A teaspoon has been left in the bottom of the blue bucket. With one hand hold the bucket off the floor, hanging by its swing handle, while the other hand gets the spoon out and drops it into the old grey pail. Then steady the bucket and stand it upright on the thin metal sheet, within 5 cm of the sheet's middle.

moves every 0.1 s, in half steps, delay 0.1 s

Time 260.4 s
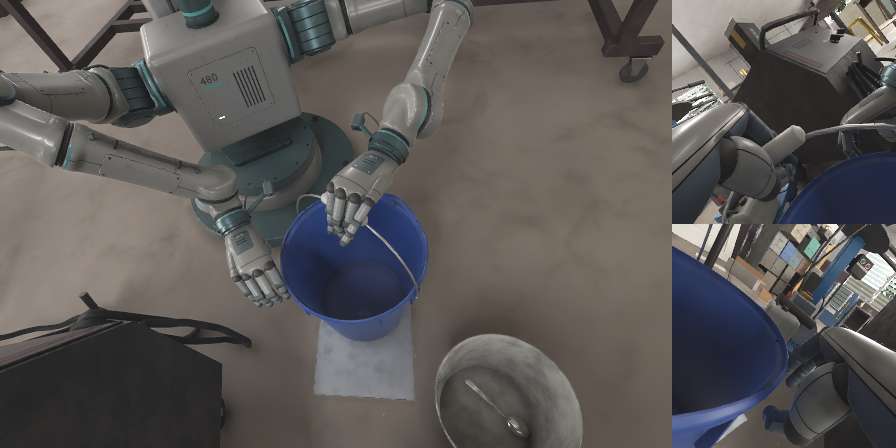C555 R446654319524591467537460416035t515522622i521573623m504573623r487573619l472575607e366557347 L479621327464581453550559564000t514453620i521448620m504454621r488452618l472407603e539590444

R495494496i500517499r500519500l500515496 Lt497552503i503453500m497447504r498452503l500492496
R492490496i500510499m500512500r500512499 Lt499549503i501455497m499457500r500461499l500495498
R490488497 L500500500502500499500t501535498i498474496m502478498r502477497
R490488497l500502499 L501500502505500497500t502517497i498489497m502488497r502486496l500499499
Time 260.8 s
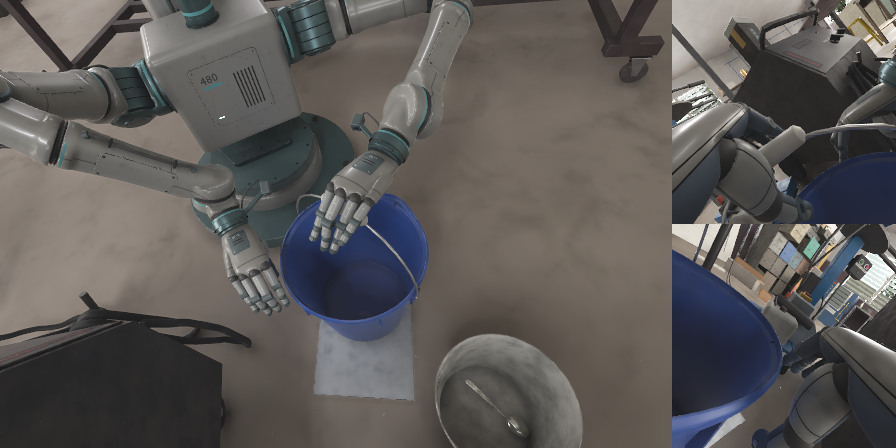C555 R445652318524591467537460416078t515501622i521594622m504594623r487595619l472593603e364556348 L479621327464581454550559564086t514502624i523400620m502402625r487403622l472400599e539589444

R489486495 L501500502508500494500
R489486495 L501500502513500491500
R491482494 L502500503516500488500
R491478494 L502498503517500486500i499500500m501500500
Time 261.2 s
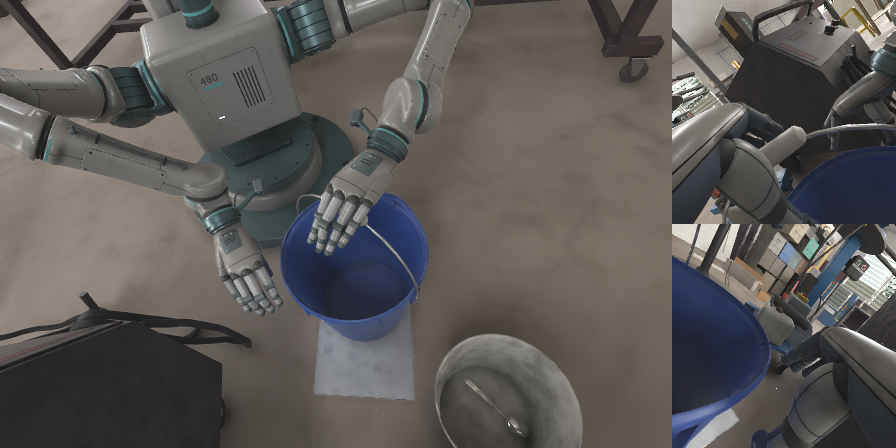C555 R443649317524591467537460416079t515500622i521595622m504595623r487595619l472595602e360555349 L480621328468586460553551568093t515511622i522396619m503395623r488395619l472399599e539586443

R491474494 L502498503517500486500t500499500
R490470493 L505496504517500486500
R491468491 L506490505514500488500
R493468493 L506482508511500492500
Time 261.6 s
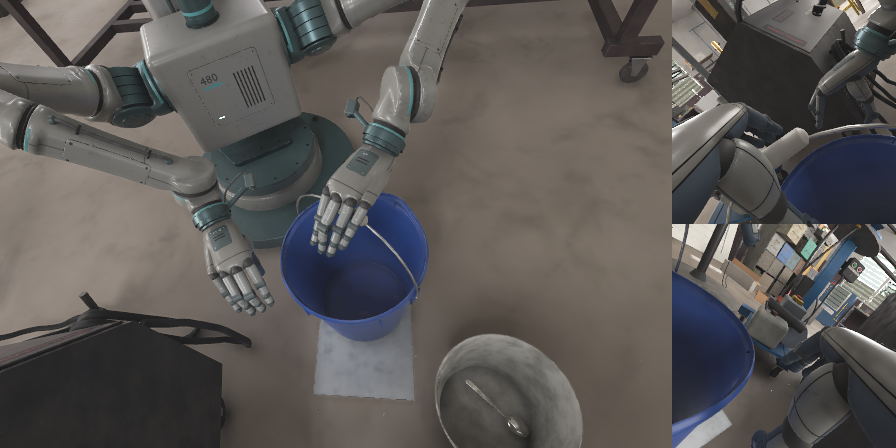C555 R441643316524591467537460416079t515500622i521595622m504595623r487595619l472595602e355552353 L481621329478593471557537573093t515510622i521396619m504395623r488395619l472399598e536577440

R493466493 L508476511507500495500
R491466494 L511470512503500498500
R490466493 L512466514
R491466491 L510462515
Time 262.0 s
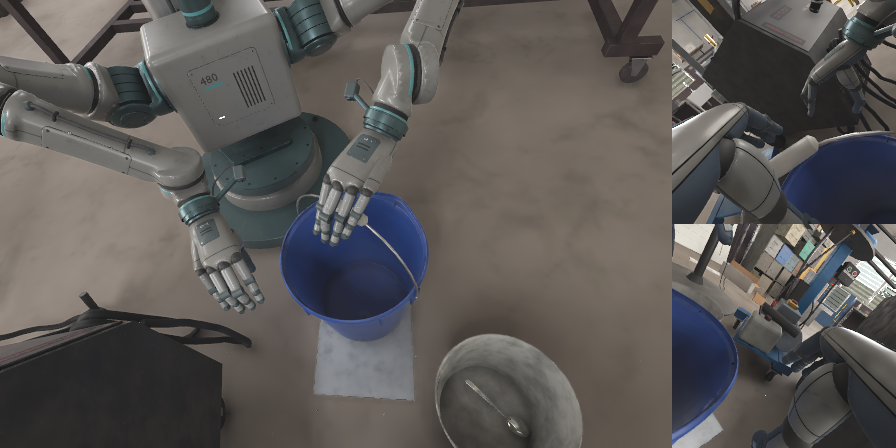C555 R439636314524591467537460416079t515500622i521595622m504595623r487595619l472595602e350550358 L483615332480595475558532575093t515510622i521396619m504395623r488395619l472399598e535573442

R491466491e472498520 L513458518
R493466493 L517456520e497494524
R493470493 L517456520
R494476495e477506509 L515460521
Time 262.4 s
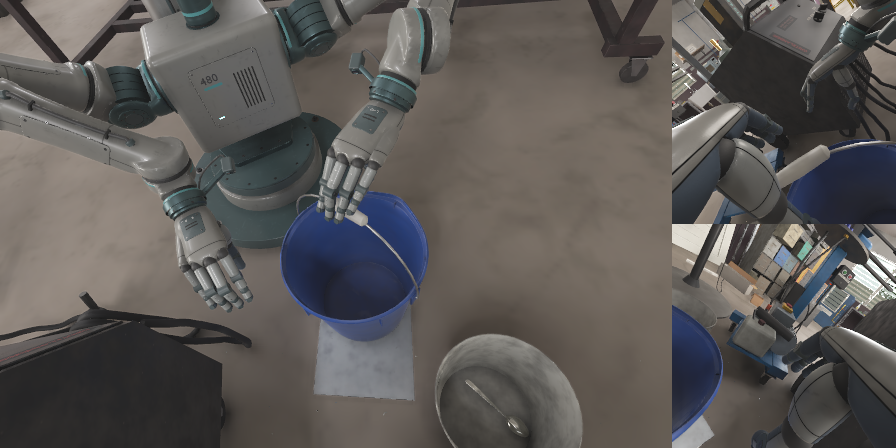C555 R437628312524591467537460416079t515500622i521595622m504595623r487595619l472595602e344549362 L486606336480595475558532575093t515510622i521396619m504395623r488395619l472399598e535573447

R495484496e476514500 L512470516
R496488498e483512497 L510480510
Re492504499 L505492504
L501498502
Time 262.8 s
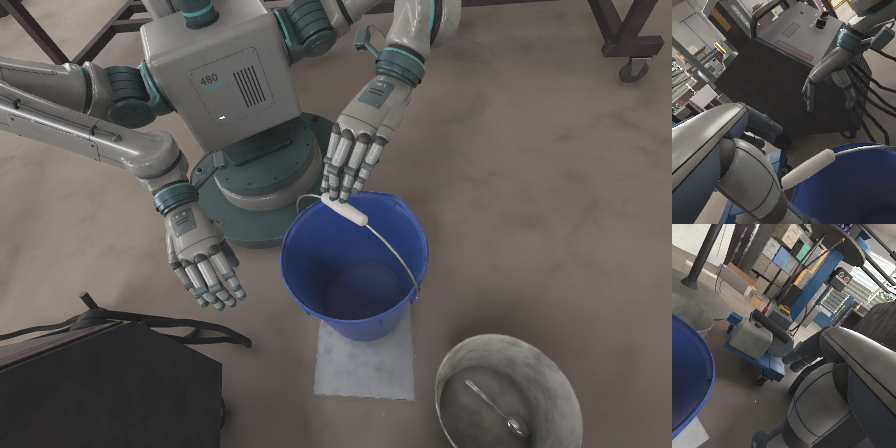C555 R436625312524591467537460416079t515500622i521595622m504595623r487595619l472595602e340550363 L488600339480595475558532575093t515510622i521396619m504395623r488395619l472399598e535573450

hold
hold
hold
hold
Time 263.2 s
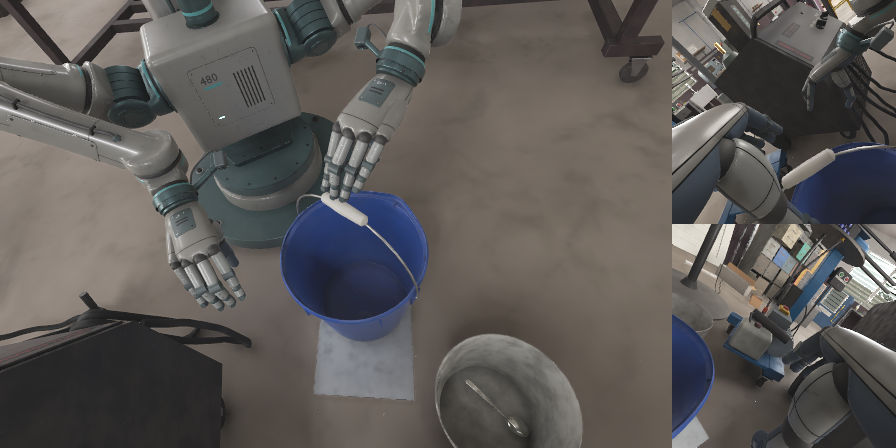C555 R436625312524591467537460416079t515500622i521595622m504595623r487595619l472595602e339551363 L488600339480595475558532575093t515510622i521396619m504395623r488395619l472399598e535573450

hold
hold
hold
hold
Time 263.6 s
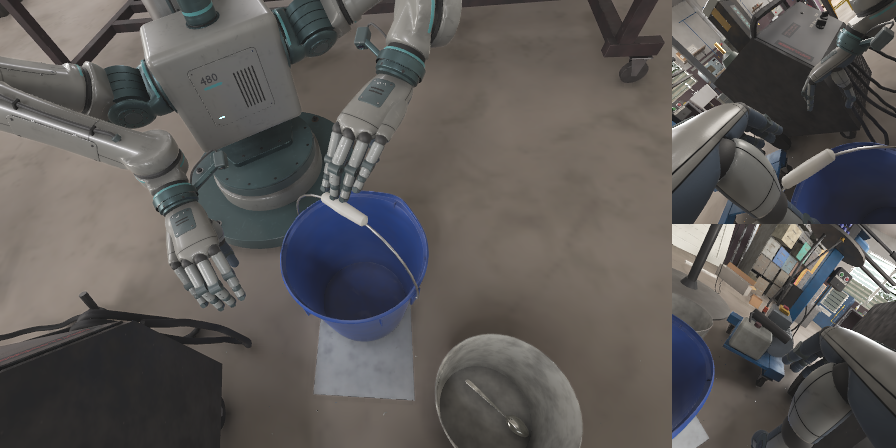C555 R436625312524591467537460416079t515500622i521595622m504595623r487595619l472595602e339551363 L488600339480595475558532575093t515510622i521396619m504395623r488395619l472399598e535573450

done
